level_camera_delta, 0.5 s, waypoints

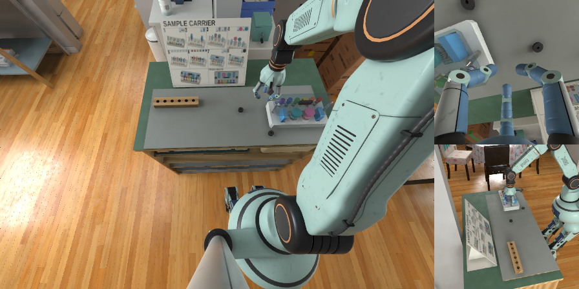R 214 526 446, 2 100 0, -71 1 70, 35, tips 0 -26 147, 22 12 147, -22 13 147. Base. Camera 1493, 0 93 36, 100 0 0

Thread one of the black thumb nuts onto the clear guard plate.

R417567507500452501501i500500500m500500500 B500500500
